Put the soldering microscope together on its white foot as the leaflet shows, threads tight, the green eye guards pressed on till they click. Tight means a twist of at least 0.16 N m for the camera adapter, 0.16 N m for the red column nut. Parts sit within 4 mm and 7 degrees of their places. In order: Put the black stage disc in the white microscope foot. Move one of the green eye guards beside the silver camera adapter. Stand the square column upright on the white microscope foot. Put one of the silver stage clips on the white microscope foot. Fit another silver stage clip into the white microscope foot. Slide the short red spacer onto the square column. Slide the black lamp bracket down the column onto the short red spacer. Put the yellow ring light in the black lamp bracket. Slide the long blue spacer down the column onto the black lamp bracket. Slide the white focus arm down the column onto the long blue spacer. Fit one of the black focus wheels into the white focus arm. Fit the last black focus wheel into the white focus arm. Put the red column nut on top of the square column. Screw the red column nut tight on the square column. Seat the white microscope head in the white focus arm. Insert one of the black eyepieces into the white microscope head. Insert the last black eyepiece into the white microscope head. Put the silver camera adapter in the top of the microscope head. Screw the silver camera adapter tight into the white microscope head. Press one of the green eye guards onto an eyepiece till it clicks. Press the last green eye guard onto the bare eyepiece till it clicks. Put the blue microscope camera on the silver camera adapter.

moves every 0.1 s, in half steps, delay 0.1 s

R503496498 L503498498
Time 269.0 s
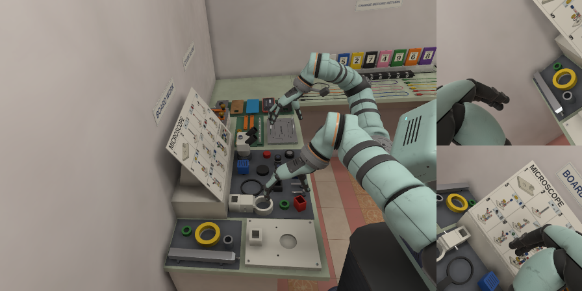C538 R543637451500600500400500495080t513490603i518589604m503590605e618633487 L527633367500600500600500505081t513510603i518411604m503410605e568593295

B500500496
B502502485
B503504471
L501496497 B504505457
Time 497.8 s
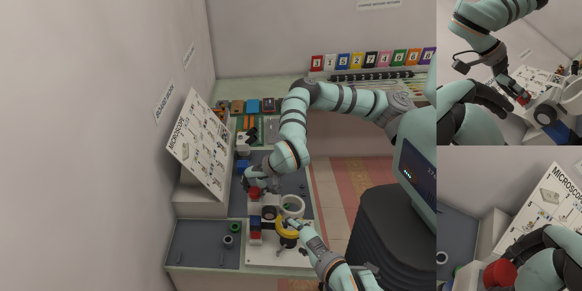C538 R507653387498600501429498571029t512518604i518560605m503560605e556604438 L528654347470577556535564431054t512494605i517427605m503427605e599663263

Rt503505500i499496500
Rt502504500
Rm501499500
R503496501501498502500t500504499i500498499
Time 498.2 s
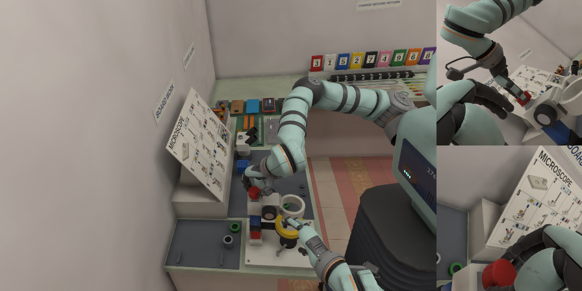C538 R507653388498600501432498574030t514517605i518559606m503559605e556604438 L528653348470577556535564431054t512494605i517427605m503427605e599663263

R503496501501496502500t500502500i500499500m500499500
R504496502500486500500t500499500i500501500m499500500e491518512
R504498502499452498500i500501500m499501500
R504498502502418499500t500498500i500502500m500502500
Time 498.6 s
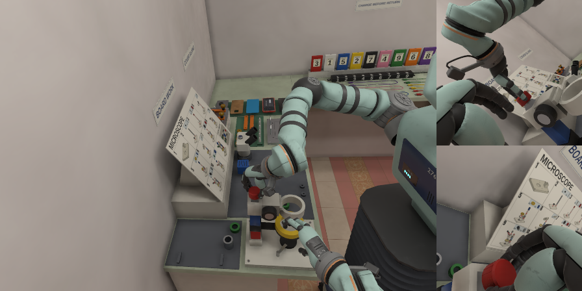C538 R508653387498600501425498566031t514516605i518561606m503560605e554608443 L528653347470577557535564431054t512494605i517427605m503427605e599663263

R504498502503404501500t500497500i500502500m500503500
R504496502500402500500t500495500i500505500m500505500
R504496502502402499500t499497500m500505500
R504498502503400501500
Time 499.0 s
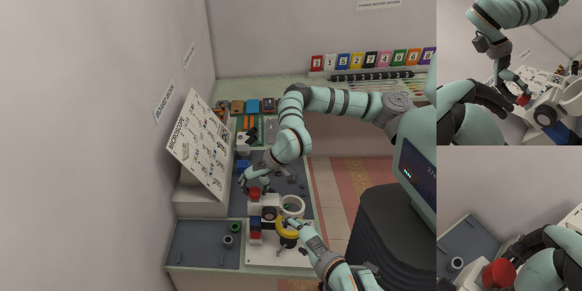C538 R508653387498600501400498501039t514513605i518565606m503564605e553623460 L528654348470577556535564431054t512494605i517427605m503427605e599663263

R504498502502400499500
R502498503502402499500
R502498503502402499500m501500500e502556508
R502498503502400499500
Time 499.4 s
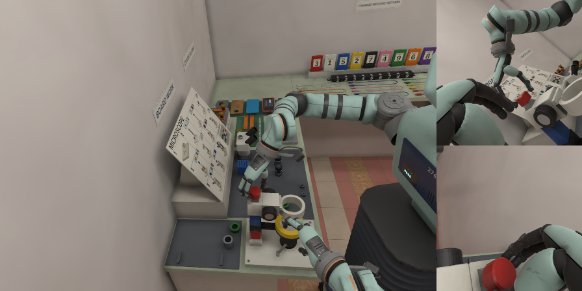C538 R508653388497600501426499432042t513512605i518567606m503567605e554635467 L528653348470577556535564431054t512494605i517427605m503427605e599663263

R501498502502400499500
R503498501502400499500
R503498501503400501500
R503498501503400501500
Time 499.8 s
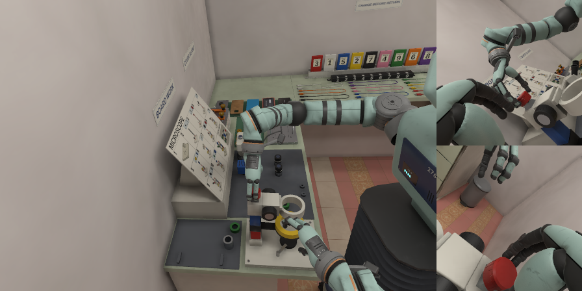C538 R508653388498600501493500400042t513512605i518567606m504567605e552638459 L528654348470577556535564431054t512494605i517427605m503427605e599663263

R504496502503400501500
R504496502503408501500
R503496501501444502500
R503496501501480502500
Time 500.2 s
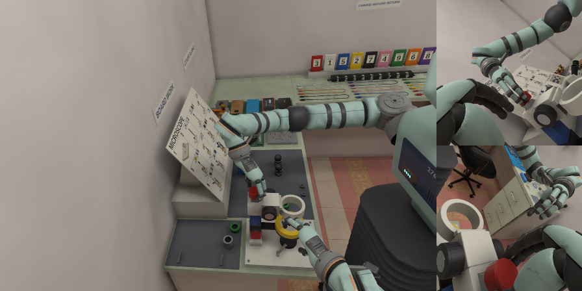C538 R508653388498600499558501419042t513512605i518567606m504567605e550631443 L528654348470577556535564431054t512494605i517427605m503427605e599663263

hold
hold
hold
hold
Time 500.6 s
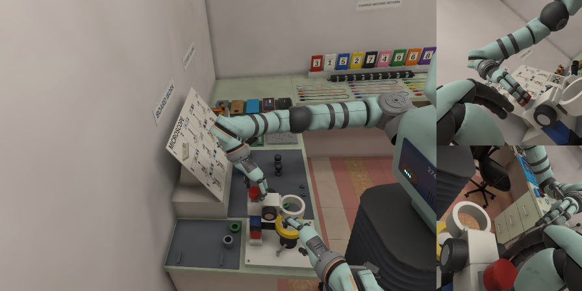C538 R508653388497600500562502421042t513512605i518567606m504567605e550631442 L528653348470577556535564431054t512494605i517427605m503427605e599663263

R504498500500504500500t500505500i500494500m500495500
R506498499501508497500
Rt500505500i500494500m500495500
R504498502500502500500t500505500i500493500m500495500
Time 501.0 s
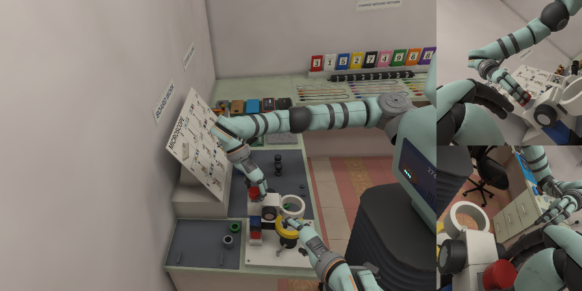C538 R508653387498600500559501419034t513515605i518562606m504562605e550631442 L528654348470577557535564431054t512494605i517427605m503427605e599663263

Rt500500499i500493500m500495500
Ri500497500m500495500
Rt500505499i500496499m500499500
R502498503500506500500t500509499i499495498m500500499
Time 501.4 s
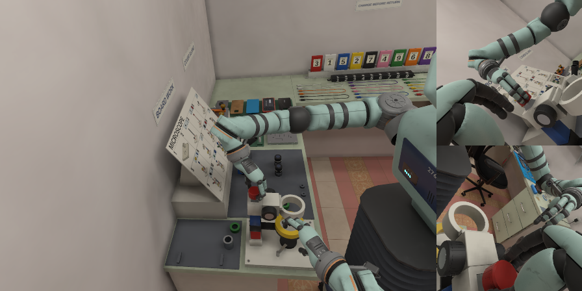C538 R508653387498600500559501419031t513515604i518558606m504559606e550631442 L528654347470577557535564431054t512494605i517427605m503427605e599663263

R502498503500542500500
R504496502498580501500m500499499
R502496503497596502500t501507499e511540582
R502496503497600502500m500498499
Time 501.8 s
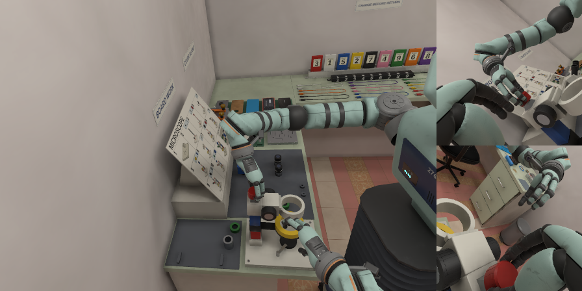C538 R508653387498600501513501401029t512517604i518558605m504560605e552637456 L528653348470577556535564431054t512494605i517427605m503427605e599663263

R503496501497600502500t502506499
R502496499497600502500
R502496499497600499500
R503496501497598499500e501466506
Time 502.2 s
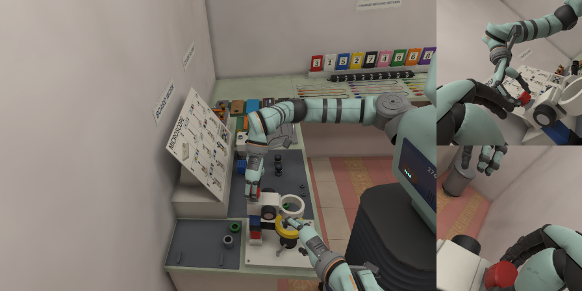C538 R508653387498600502441500419029t512518604i518558605m504560605e554634467 L528654348470577556535564431054t512494605i517427605m503427605e599663263

R503496501497598502500
R503496501497600502500
R503496501498600501500
R501496502498600501500
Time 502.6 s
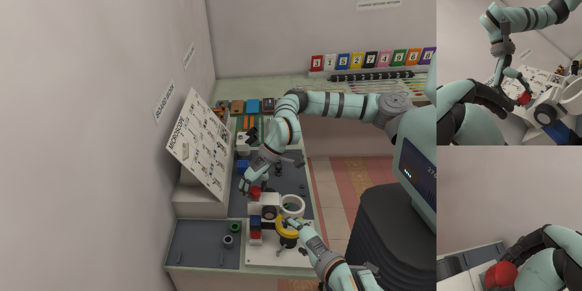C538 R508654387498600501402499481028t513518604i518558605m504560605e553623462 L528654348470577556535564431054t512494605i517427605m503427605e599663263

R501496502498600501500
R503494501497600499500
R504496502498600501500
R504496502498594501500
